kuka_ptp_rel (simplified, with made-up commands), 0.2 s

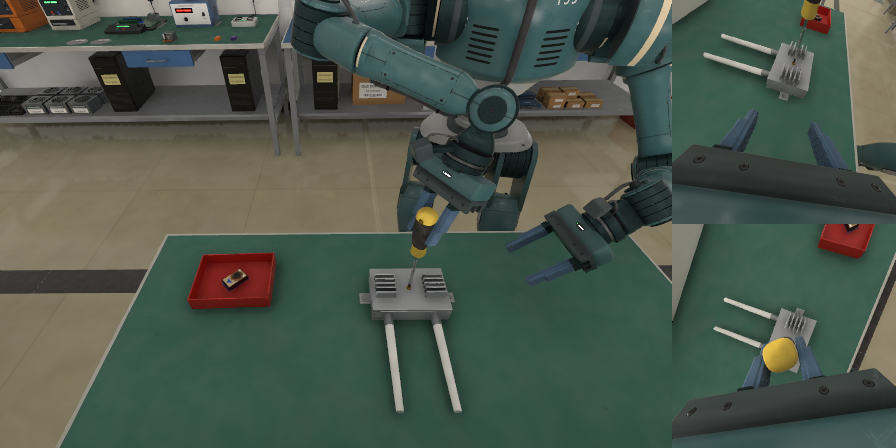R joints 97 25 -105 99 -105 89 -62, 499 -122 196, 28 -28 -92, -68 -73 2, 33. L joints 14 29 -25 110 -114 67 -39, 440 71 103, 26 -74 -62, -94 -33 0, 70. Torso joints 442. Base. Camera 922 -157 591, -70 -19 -69, -25 97 -1

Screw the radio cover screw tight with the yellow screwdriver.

R: PTP_REL {A1 -1.24, A2 -4.92, A3 0.88, A4 -10.37, A5 6.78, A6 6.50, A7 18.43}
R: GRIP(0.0)
